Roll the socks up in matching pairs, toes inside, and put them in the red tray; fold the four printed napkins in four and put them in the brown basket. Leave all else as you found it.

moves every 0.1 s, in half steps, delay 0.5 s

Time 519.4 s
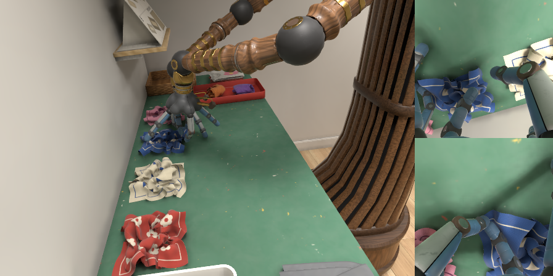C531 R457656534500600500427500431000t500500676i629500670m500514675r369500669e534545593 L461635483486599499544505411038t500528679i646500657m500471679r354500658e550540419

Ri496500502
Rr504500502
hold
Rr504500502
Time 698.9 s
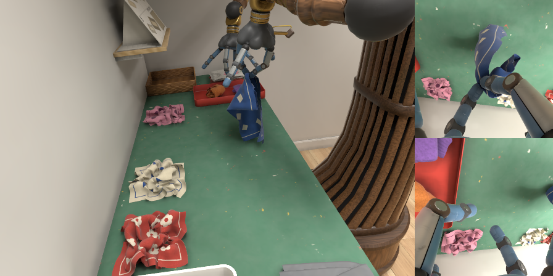C531 R516612588485594469460466415040t500470679i646500657m500530679r354500657e585504685 L528582488485598513574520436000t500505675i646500657m500486675r355500659e571520380

L506522468
L504522468498500498500
R504500496502500500500 L504522468498500498500
R505502484502504498500 L504524468498500498500
R508506469504506498500 L504526464498500498500e523500485
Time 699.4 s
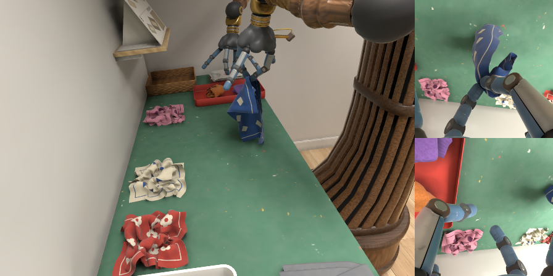C531 R516612588485594469460465415040t500470679i646500657m500530679r354500657e585504685 L528586484485598512574519436000t500505675i646500657m500486675r355500659e575521378

R510506463504506500500 L504528462e525500484
R510506461504508498500 L502528462
R510508461504508498500 L504528464500500498500
R512508463506506498500 L504526464498498498500
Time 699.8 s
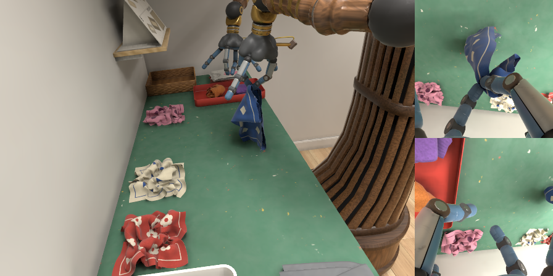C531 R516612586486594470459466415040t500470679i646500657m500530679r354500657e584504684 L529591477487598511575517436000t500505676i646500657m501486675r355500659e581523374

R510508463504506498500 L504528464
R510508463504508498500 L502528464498500498500
R510506463504508498500 L502526464
R510506463504506500500 L504528464
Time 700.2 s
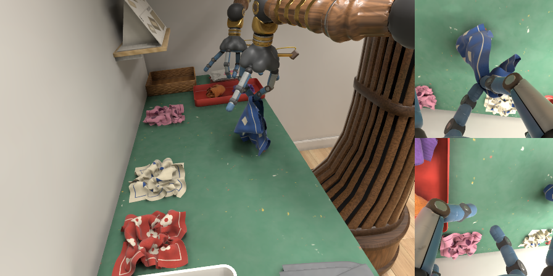C531 R517614578486595473453470417040t500470679i646500657m500530679r354500657e578509680 L529597469488599511575516436000t500505676i646500657m501486675r355500659e587524370

R510508467504506500500e468516472 L502530466498500498500
R508510471504506498500 L502532470
R506510474504506498500 L500534470498500498500
R509510475504504498500 L500534470
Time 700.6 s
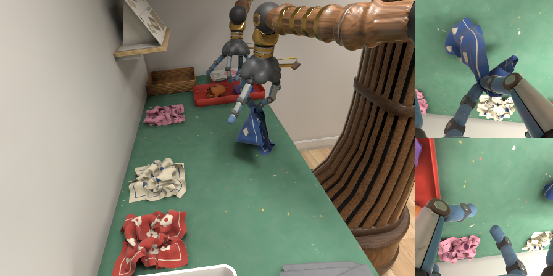C531 R519616571486596477448473419040t500470679i646500657m500530679r354500657e572514675 L529604461489599509575514436000t500505676i646500657m501486675r355500659e593525367

R509510475502504498500 L500532470498500498500e508502498
R508510475502506498500 L502532470496500498500e504502498
R508510473504506498500 L502534472e506506500
R506510474504504498500 L500534472498500498500
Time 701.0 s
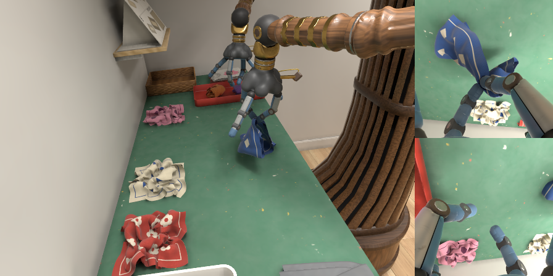C531 R521619564486597481444476420040t500470679i646500657m500530679r354500657e566518670 L529611454491599508575512435000t500505676i646500657m501486675r355500659e598526366

R506510474502504498500 L500534470
R508510473502506498500 L500534470498498498500
R508508473504506500500 L500532470498498498500
R509510475504504500500 L500532472498500498500
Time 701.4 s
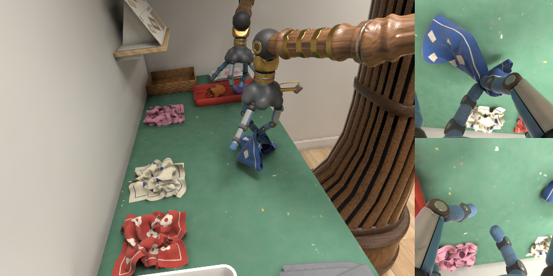C531 R522621558488598483441479422040t500470679i646500657m500530679r354500657e562522665 L529619447492599506575510435000t500505676i646500657m501486675r355500659e601527365

R506510474502502498500 L501532476496500498500
R504510474 L501530480496500498500
R504510474502500498500e476508469 L501528482496500496500
R506510474 L501528482
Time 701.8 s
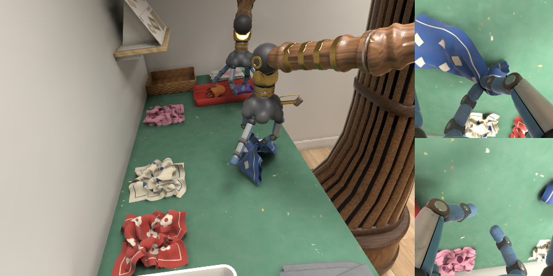C531 R523624552488598486437482424040t500470679i646500657m500530679r354500657e557526659 L528627440494600505576508435000t500505676i646500657m501486675r355500659e603529365

R504510474502500500500 L501528482498500496500
R504510474 L501528482496500496500
R506510472502500498500 L499528482e486504507
R505510476 L501526484498500498500
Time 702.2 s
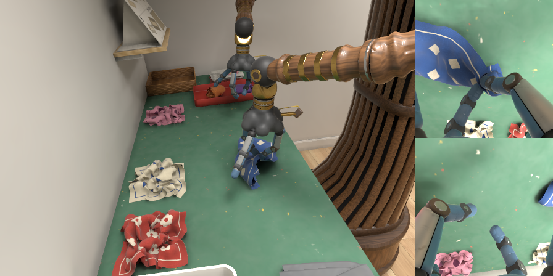C531 R524626546490599488436484425040t500470679i646500657m500530679r354500657e553529653 L528634435497600503576504435000t500505676i646500657m501486675r355500659e603531365

R503506486 L501516490498500498500
hold
hold
R502498502
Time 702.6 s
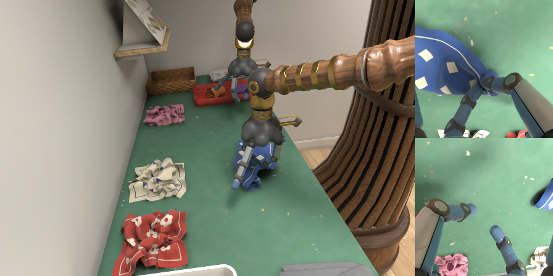C531 R525629540491599489436486425040t500470679i646500657m500530679r354500657e549533647 L528641430499600501576501435000t500505676i646500657m501486675r355500659e602533366

hold
L502498502
R500498502 L502498504
R500498502
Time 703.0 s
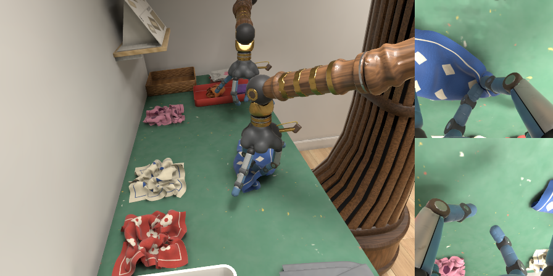C531 R525630538491599490436487424040t500470679i646500657m500530679r354500657e548534645 L528644429500600500576500435000t500505676i646500657m501486675r355500659e601533367

R500500502 L502498504
hold
hold
R502498502
hold
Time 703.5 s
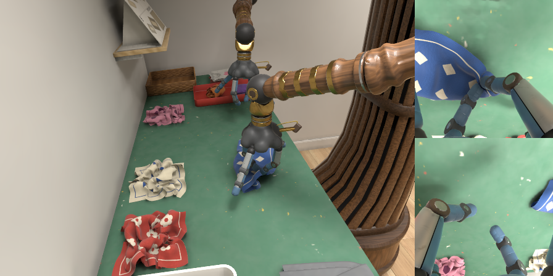C531 R524630538491599490436486424040t500470679i646500657m500530679r354500657e548533645 L528644429500600500576500435000t500505676i646500657m501486675r355500659e601533367

hold
R509504475502496500500t500501500 L500498502500506500500
R517512451502494498500 L500498502500510500500
R520514441504494498500e470516438 L502498500500510500500
R518514441504492500500e470512436 L502498500500510500500
R520514441502492500500e474514435 L502498502500510500500
R521514443502494498500 L502498502500510500500
